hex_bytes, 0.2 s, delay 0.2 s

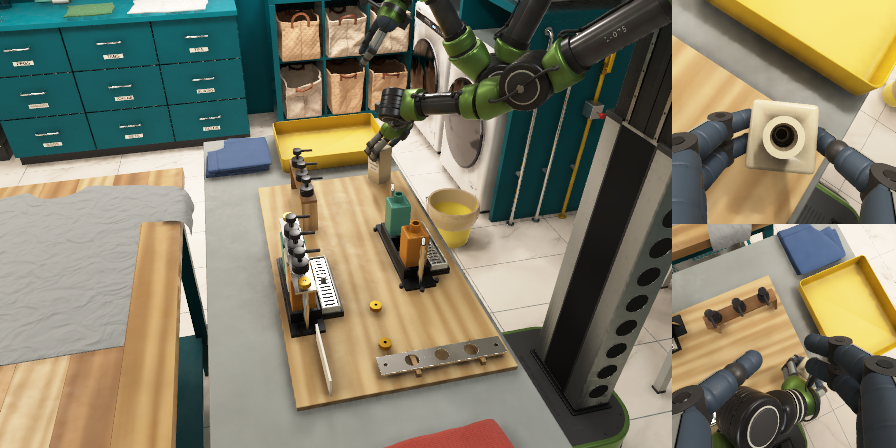R 68 429 1291, -47 87 15, 15 -9 98, 36, tips 0 -27 146, 12 25 146, -12 25 146. L 119 728 1359, -32 87 38, 76 0 65, 43, tips 0 30 144, 12 -31 146, -12 -31 146. Base. Camera 835, -1 59 81, 100 1 0

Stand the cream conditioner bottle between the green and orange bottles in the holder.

800800800800800800B6C80080080080080080080080080087A7CC74C79A8558D5C62800800800800800800800800800800800800
